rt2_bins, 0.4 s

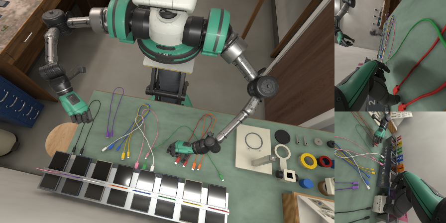R 478 -283 234, 34 -16 -93, 43 91 0, 14, tips 17 26 107, 17 67 108, 6 43 74, -10 40 66, -21 39 60. L 510 135 19, 50 -29 -82, 35 93 -12, 49, tips 15 -3 124, 15 -90 125, 6 -44 75, -10 -40 66, -22 -39 60. Base. Camera 673 130 909, -41 -9 -91, -20 98 0

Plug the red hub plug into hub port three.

0 128 128 128 128 128 128 218 128 128 128 128 128 128 128 128 128 128 128 128 128 128 128 130 132 127 128 128 128 125 128 128 128 128 128 128 128 128 128 128 128 128 128 128 128 128 128 128
